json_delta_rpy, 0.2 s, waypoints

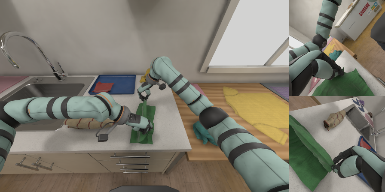R 533 -8 988, 0 -19 -98, 8 98 -19, 0, tips 15 41 101, 20 49 105, 4 40 102. L 341 -2 991, 6 -23 -97, 4 97 -23, 0, tips 10 -42 102, 17 -33 102, 4 -45 106. Base. Head 0 35. Camera 153 1 1365, 73 0 -68, 0 -100 0

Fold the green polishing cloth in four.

{"right": {"position": {"x": -1.7, "y": 8.3, "z": 7.5}, "rotation": {"roll": -1.5, "pitch": 0.1, "yaw": 0.0}, "thumb": {"thumb_x": 1.4, "thumb_y": 18.9, "thumb_z": -11.3}, "index": {"index_x": -3.9, "index_y": -21.3, "index_z": -10.3}, "middle": {"middle_x": 0.2, "middle_y": -3.4, "middle_z": -1.9}}, "left": {"position": {"x": -1.8, "y": 11.4, "z": 7.8}, "rotation": {"roll": -1.5, "pitch": 0.1, "yaw": 0.0}, "thumb": {"thumb_x": 6.9, "thumb_y": -24.7, "thumb_z": -14.7}, "index": {"index_x": -1.9, "index_y": 12.3, "index_z": -7.7}, "middle": {"middle_x": 0.0, "middle_y": 13.7, "middle_z": -7.3}}, "base": {"forward": 0.0, "left": 0.1, "turn_left": 0.0}}
